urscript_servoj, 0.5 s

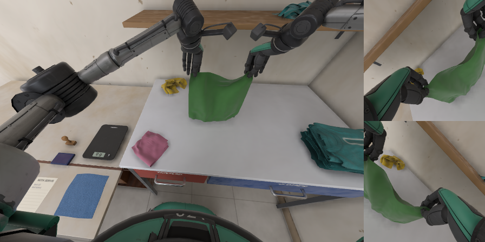R joints 129 50 -123 97 87 -52 40, 582 -212 1102, 1 -2 -100, 99 17 1, 0, tips 15 49 121, 22 56 126, 4 54 124, -12 51 122, -27 53 109. L joints 85 20 -66 87 50 -88 50, 576 4 1101, 0 2 -100, -99 15 1, 0, tips 17 -47 122, 23 -59 126, 4 -53 124, -13 -50 121, -28 -52 110. Torso joints 302. Base. Head 6 46. Camera 110 8 1353, 64 7 -76, 10 -99 -1
servoj([2.2434, 0.8695, -2.1420, 1.6992, 1.5103, -0.9122, 0.6896]) # right
rq_move(255) # right
set_thumb([0.015, 0.049, 0.121]) # right
set_index([0.022, 0.056, 0.126]) # right
set_middle([0.004, 0.054, 0.124]) # right
set_ring([-0.012, 0.051, 0.122]) # right
set_little([-0.027, 0.053, 0.109]) # right
servoj([1.4838, 0.3515, -1.1586, 1.5245, 0.8748, -1.5340, 0.8721]) # left
rq_move(255) # left
set_thumb([0.017, -0.047, 0.122]) # left
set_index([0.023, -0.059, 0.126]) # left
set_middle([0.004, -0.053, 0.124]) # left
set_ring([-0.013, -0.050, 0.121]) # left
set_little([-0.028, -0.052, 0.110]) # left
set_torso([0.302])
set_base([0.000, 0.000, 0.0000])
set_head([0.1010, 0.7987])

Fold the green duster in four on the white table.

servoj([2.2115, 0.8692, -2.1323, 1.6410, 1.5389, -0.8906, 0.6559]) # right
set_thumb([0.019, 0.068, 0.110]) # right
set_index([0.020, 0.039, 0.118]) # right
set_middle([0.004, 0.049, 0.121]) # right
servoj([1.4847, 0.3522, -1.1667, 1.4856, 0.8811, -1.4876, 0.8737]) # left
set_thumb([0.019, -0.069, 0.111]) # left
set_index([0.020, -0.039, 0.118]) # left
set_middle([0.004, -0.047, 0.121]) # left
set_ring([-0.013, -0.051, 0.121]) # left
set_little([-0.028, -0.053, 0.110]) # left
set_base([0.000, 0.000, -0.0001])
